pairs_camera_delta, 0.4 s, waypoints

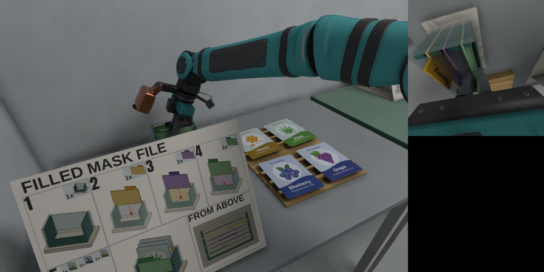R -102 -9 784, -32 85 42, 33 52 -79, 13. Camera 527, -5 -82 -56

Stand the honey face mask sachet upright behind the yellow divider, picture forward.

position x=+12 y=-55 z=-32 rotation rx=+0.8 ry=+0.5 rz=-0.7
